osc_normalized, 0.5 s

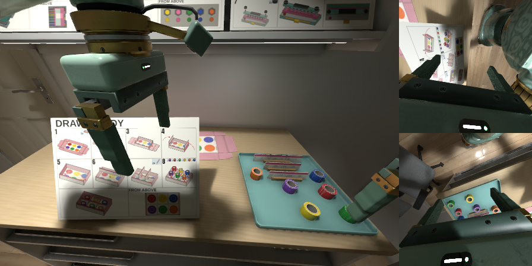R 378 -263 1021, 0 0 -100, 0 100 0, 110. L 380 136 1110, 1 -1 -100, -100 1 -1, 110. Base. Camera 225 17 1237, 82 17 -55, 21 -98 0

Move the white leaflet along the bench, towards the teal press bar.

[0.000, 0.000, 0.000, 0.000, 0.000, 0.000, -1.00, 0.000, 0.000, 0.000, 0.000, 0.000, 0.000, -1.00, 0.258, 0.883, 0.135]
